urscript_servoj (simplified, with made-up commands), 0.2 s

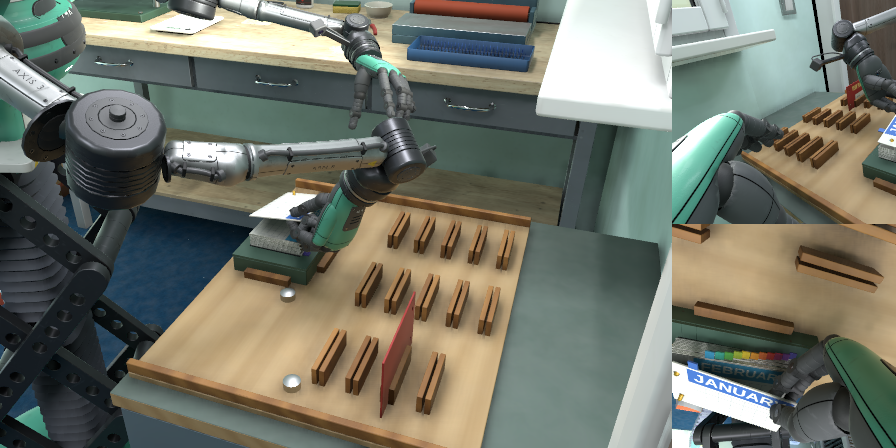R joints 62 33 -67 60 98 -106 75, 436 -151 96, -72 65 -25, 3 -33 -94, 0, tips 14 40 124, 23 53 125, 5 54 125, -10 43 56, -22 42 51. L joints 62 39 -67 57 141 -60 -64, 573 129 137, -14 -61 -78, -55 71 -45, 96, tips 15 12 123, 21 -106 124, 4 -106 125, -13 -107 122, -28 -104 102. Torso joints 324. Base. Camera 446 -974 580, 5 86 -52, 100 -6 0
right: servoj([1.0903, 0.5775, -1.1649, 1.0485, 1.7074, -1.8434, 1.3174])
right: rq_move(255)
right: set_thumb([0.014, 0.040, 0.124])
right: set_index([0.023, 0.053, 0.125])
right: set_middle([0.005, 0.054, 0.125])
right: set_ring([-0.010, 0.043, 0.056])
right: set_little([-0.022, 0.042, 0.051])
left: servoj([1.0795, 0.6776, -1.1739, 0.9891, 2.4671, -1.0410, -1.1100])
left: rq_move(0)
left: set_thumb([0.015, 0.012, 0.123])
left: set_index([0.021, -0.106, 0.124])
left: set_middle([0.004, -0.106, 0.125])
left: set_ring([-0.013, -0.107, 0.122])
left: set_little([-0.028, -0.104, 0.102])
set_torso([0.324])
set_base([0.000, 0.000, 0.0000])

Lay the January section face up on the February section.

right: set_index([0.022, 0.053, 0.125])
right: set_middle([0.005, 0.055, 0.125])
right: set_ring([-0.010, 0.042, 0.056])
